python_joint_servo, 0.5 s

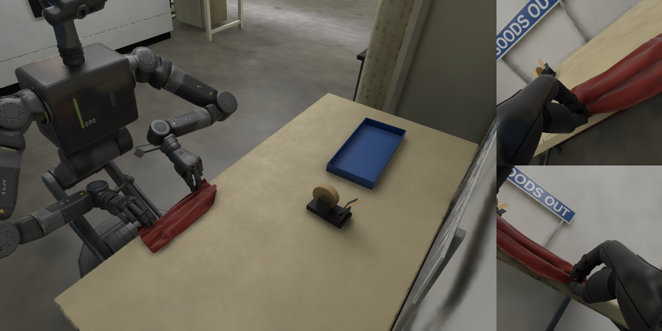R joints 43 40 -103 124 -67 -95 102, 396 -103 804, 86 5 -50, 50 0 86, 4, tips 15 37 125, 24 55 126, 7 57 125, -10 40 66, -22 40 59. L joints 53 39 -88 139 -14 -96 88, 399 88 815, 44 -5 -90, -90 0 -44, 0, tips 15 -41 125, 23 -47 125, 6 -49 126, -10 -43 56, -22 -42 51. Torso joints 223. Base. Camera 1045 -429 1592, -48 60 -64, 78 63 0
right.servo_j([0.758, 0.704, -1.806, 2.169, -1.178, -1.653, 1.777])
right.gripper.move(0.004)
right.move_thumb(0.015, 0.037, 0.125)
right.move_index(0.024, 0.055, 0.126)
right.move_middle(0.007, 0.057, 0.125)
right.move_ring(-0.010, 0.040, 0.066)
right.move_little(-0.022, 0.040, 0.059)
left.servo_j([0.932, 0.684, -1.534, 2.421, -0.252, -1.684, 1.531])
left.gripper.move(0.000)
left.move_thumb(0.015, -0.041, 0.125)
left.move_index(0.023, -0.047, 0.125)
left.move_middle(0.006, -0.049, 0.126)
left.move_ring(-0.010, -0.043, 0.056)
left.move_little(-0.022, -0.042, 0.051)
torso.move(0.223)
base.move(0.000, 0.000, 0.000)

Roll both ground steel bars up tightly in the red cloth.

right.servo_j([0.905, 0.740, -1.587, 2.427, -0.396, -1.648, 1.569])
right.gripper.move(0.001)
right.move_thumb(0.015, 0.042, 0.125)
right.move_index(0.024, 0.047, 0.124)
right.move_middle(0.007, 0.048, 0.126)
right.move_little(-0.021, 0.040, 0.059)
left.servo_j([0.931, 0.684, -1.535, 2.419, -0.253, -1.682, 1.532])
left.move_thumb(0.016, -0.059, 0.119)
left.move_index(0.021, -0.042, 0.123)
left.move_middle(0.006, -0.040, 0.122)
